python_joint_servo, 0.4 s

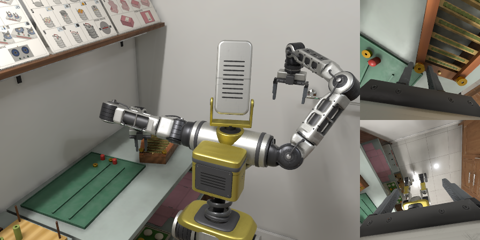R joints 153 29 -121 88 -38 99 -132, 376 -148 434, 0 0 -100, 0 -100 0, 110. L joints 50 109 -73 105 97 -66 -158, 257 547 76, 0 0 -100, 44 -90 0, 35. Torso joints 390. Base. Camera -1030 -328 960, 81 41 -42, 44 -90 -1
right.servo_j([2.679, 0.501, -2.112, 1.541, -0.658, 1.733, -2.299])
right.gripper.move(0.110)
left.servo_j([0.867, 1.899, -1.273, 1.828, 1.691, -1.156, -2.753])
left.gripper.move(0.035)
torso.move(0.390)
base.move(0.000, 0.000, 0.000)

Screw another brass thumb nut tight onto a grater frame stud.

left.servo_j([0.846, 1.903, -1.259, 1.828, 1.698, -1.149, -2.368])
